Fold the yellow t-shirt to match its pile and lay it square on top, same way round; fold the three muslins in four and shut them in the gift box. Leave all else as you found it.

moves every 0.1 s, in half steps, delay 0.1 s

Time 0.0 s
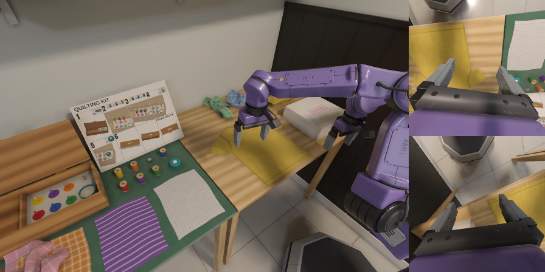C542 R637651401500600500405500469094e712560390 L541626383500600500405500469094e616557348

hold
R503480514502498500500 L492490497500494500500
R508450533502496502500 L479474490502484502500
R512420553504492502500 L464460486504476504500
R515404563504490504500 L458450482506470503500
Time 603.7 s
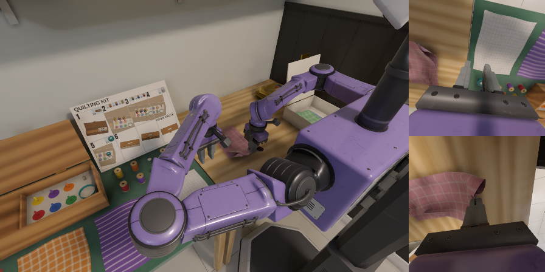C542 R550661405499600502549503413002e621597450 L501636370500600500416500446028e480587289

R486434524498502498500e504462500
R487432526498504500500e502466498
R487432526e502470498
R487434526498504500500
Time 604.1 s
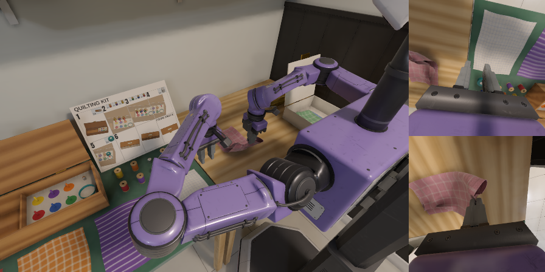C542 R548650409500600501547501412002e621591450 L501636370500600500416500446028e480587289

R489436525498504498500
R489438525498506498500
R488438523500506500500
R486438524500508500500e499464492
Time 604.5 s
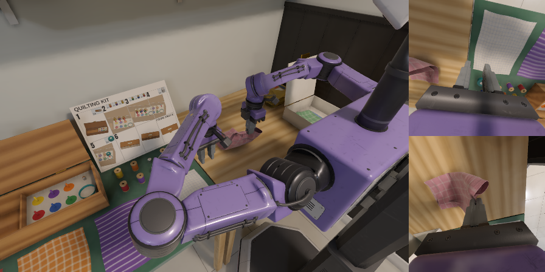C542 R546640413500600500545500411002e622585450 L501636370500600500416500446028e480587289

R488440523500508500500e499468492
R488442523500508500500e499470492
R490442523500508500500e499470492
R490444521500508500500
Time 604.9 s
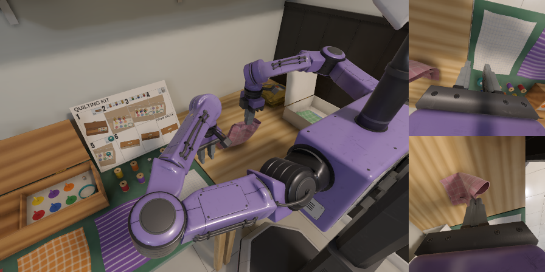C542 R544630416500600500542500409002e622580448 L501636370500600500416500446028e480587289

R490446521500508500500
R492450519500508500500
R492452519500510500500
R494456521500512502500
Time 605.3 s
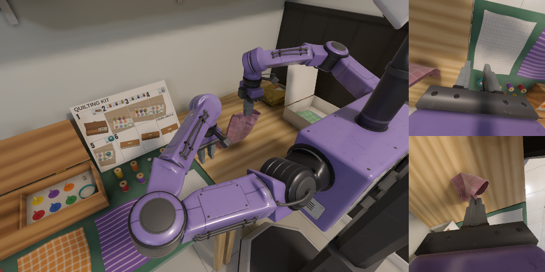C542 R543622420500600500538500407002e622575447 L501636370500600500416500446028e480586289

R494458519500514502500
R496458519500516502500e505482493
R496460519500516502500
R498460518498516502500
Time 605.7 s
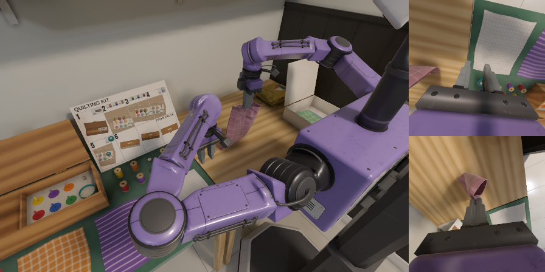C542 R542615423499600500531500405002e623570445 L501636370500600500416500446028e480586289

R498464518498516502500
R500466516498516502500
R501466512500516504500
R503468508500516504500
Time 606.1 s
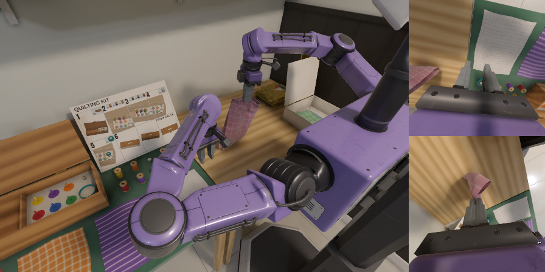C542 R542609425498600499523500403002e623568444 L501636370500600500416500446028e480587289

R505468506500518504500
R507470505500518502500
R508472503500520502500
R510472503500520502500e514486499
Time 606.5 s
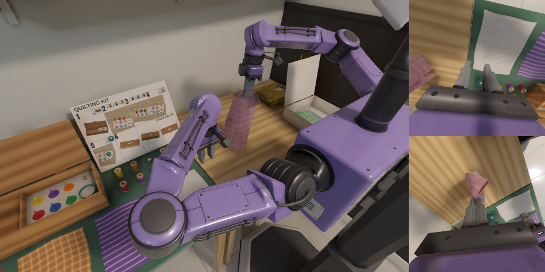C542 R542604427496600500514500401002e625564443 L501636370500600500416500446028e480587289

R513474505500520502500e516488500
R515474504498520502500e518486500
R517476506498520502500
R517478506498520502500
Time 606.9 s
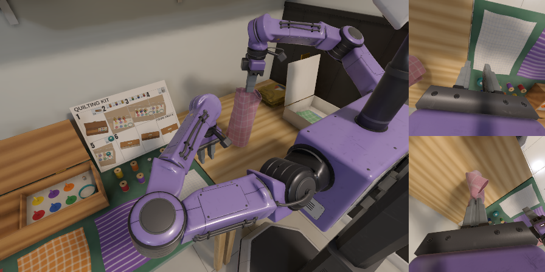C542 R544600427495600500503500400002e627562443 L501636370500600500416500446028e480587289

R517480506500518502500
R513484505500514502500
hold
hold
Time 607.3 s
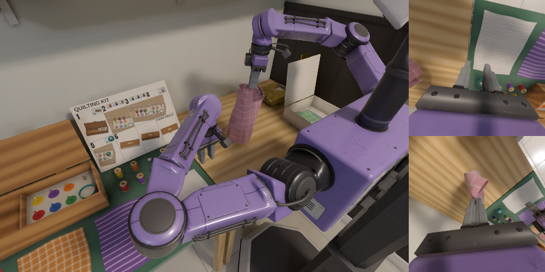C542 R546597428493600500493500400002e631559443 L501636370500600500416500446028e480586289

hold
hold
hold
hold
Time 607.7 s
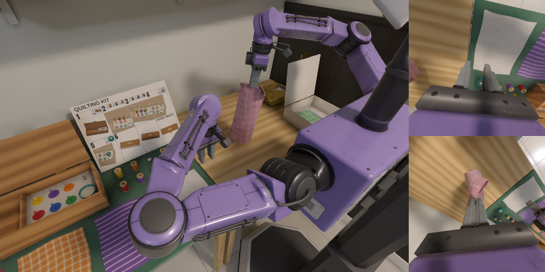C542 R547596428493600500491500400002e631558443 L501636370500600500416500446028e480587289

hold
hold
hold
hold
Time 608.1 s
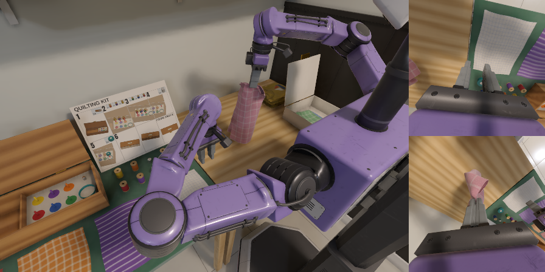C542 R547596428493600500491500400002e631558443 L501636370500600500416500446028e480586289

hold
hold
hold
hold
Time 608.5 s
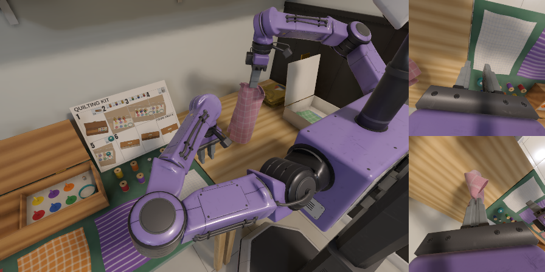C542 R547596428493600500491500400002e631558443 L501636370500600500416500446028e480586289

hold
hold
hold
R516492500500510500500
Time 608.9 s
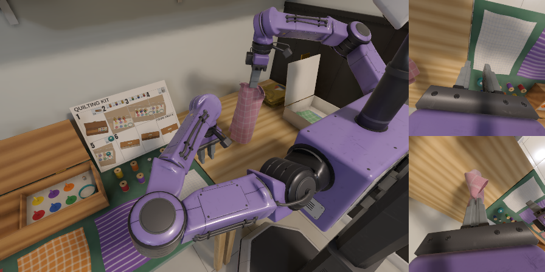C542 R547596428493600500491500400002e631558443 L501636370500600500416500446028e480586289

R530484503500522498500
R545476503500530496500
R551474505499534494500e541474492
R553476504497534494500
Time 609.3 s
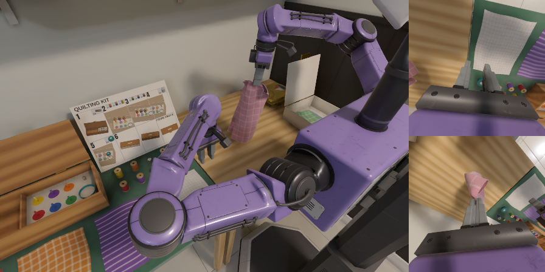C542 R551594429494600501481500402002e635556442 L501636370500600500416500446028e480586289

R553478508497534494500
R553478508497534494500
R553478510499534494500
R553478510500534496500
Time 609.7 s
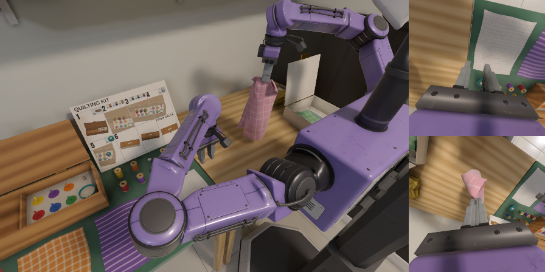C542 R559590430497600501463500407002e642552441 L501636370500600500416500446028e480587289

R553480510498534496500e547484491
R556480512498534496500e549488491
R558482514495534494500e547490491
R558482514497532494500
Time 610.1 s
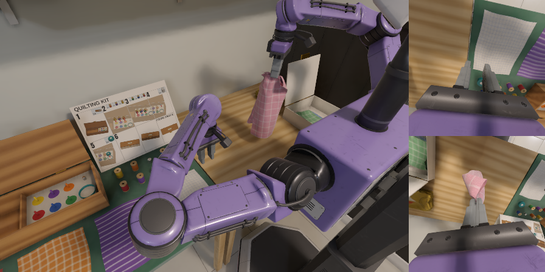C542 R568587432499600500446500416002e649549439 L501636370500600500416500446028e480587289

R560484514497532494500
R560484514498532496500
R558486516498532496500
R541490512
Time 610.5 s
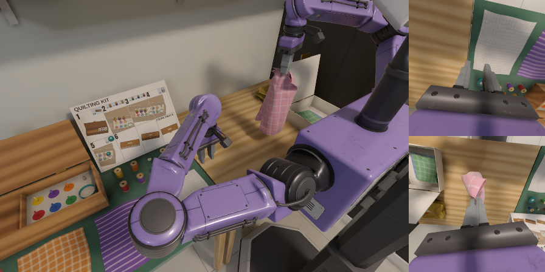C542 R577585434501600499432500426002e657548437 L501636370500600500416500446028e480587289

R525494507498514498500
hold
hold
hold
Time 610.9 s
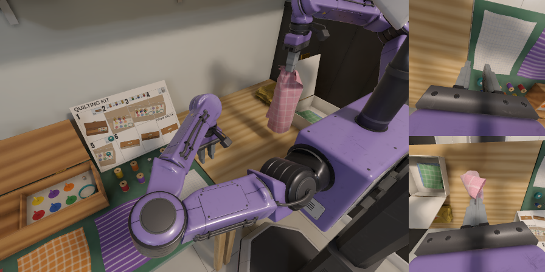C542 R581584435502600497427500432002e662547435 L501636370500600500416500446028e480587289

R500500500
hold
hold
hold
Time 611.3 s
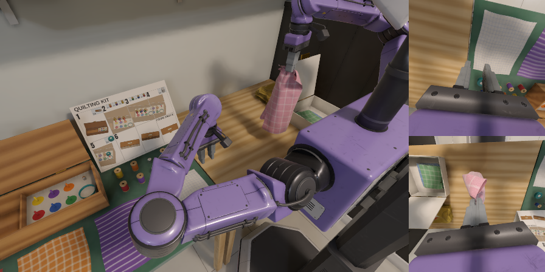C542 R581584435502600497427500432002e662547435 L501636370500600500416500446028e480587289

hold
hold
hold
hold
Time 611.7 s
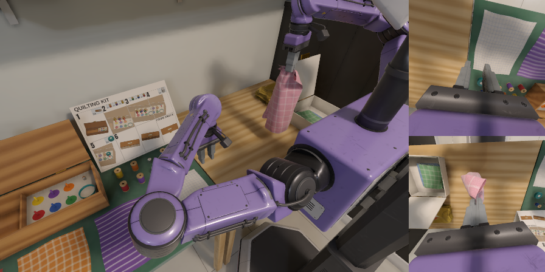C542 R581584435502600497427500432002e662547435 L501636370500600500416500446028e480587289

hold
hold
hold
hold
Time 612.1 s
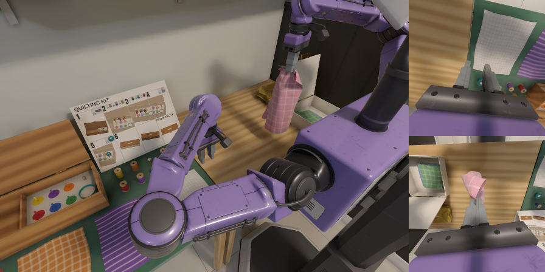C542 R581584435502600497427500432002e662547435 L501636370500600500416500446028e480587289

hold
hold
hold
hold
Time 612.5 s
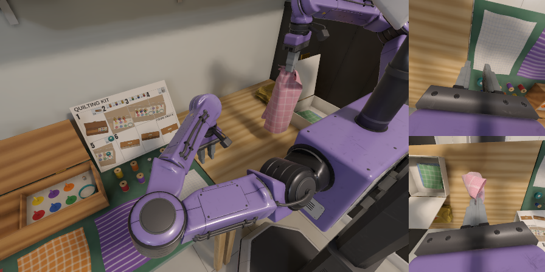C542 R581584435502600497427500432002e662547435 L501636370500600500416500446028e480587289

hold
hold
hold
R509498505500502500500
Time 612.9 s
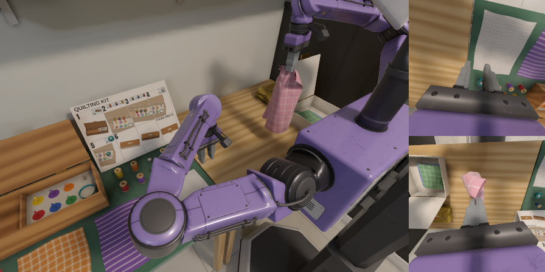C542 R581584435502600497427500432002e662547435 L501636370500600500416500446028e480587289

R517498508500504500500e514506502
R526496513500508500500e522508502
R530496515500508500500e524508501
R530496515500510498500e524506499
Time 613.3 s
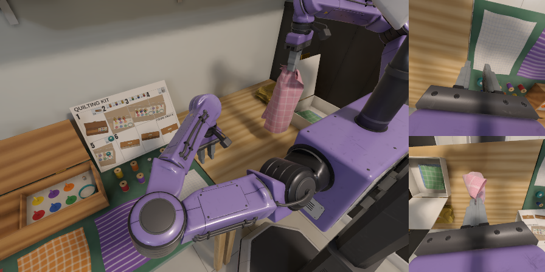C542 R583583436502600497425499434002e664548436 L501636370500600500416500446028e480587289

R530498515500508498500
R530498515500510498500
R530498517500508500500
R530496517500508500500
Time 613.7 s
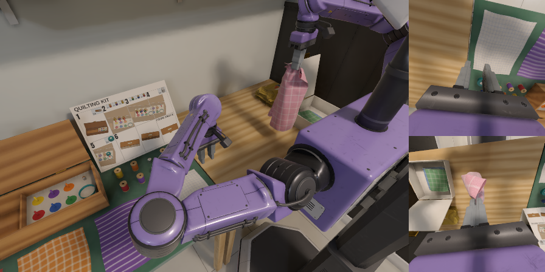C542 R588583439502600497422500438002e668549436 L501636370500600500416500446028e480587289

R530496517500508500500
R530496515500510500500
R530498515500510500500
R532498517500510500500
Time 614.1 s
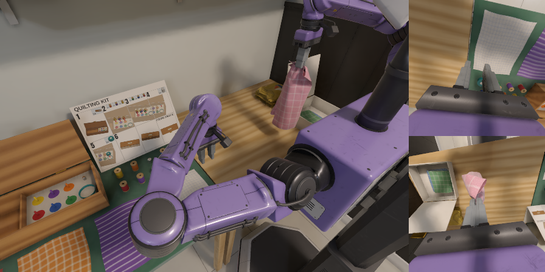C542 R593583441502600497419500441002e672549435 L501636370500600500416500446028e480587289

R532498517500508500500
R532498517500508500500
R532498517502508500500
R532498517502510498500e524514499
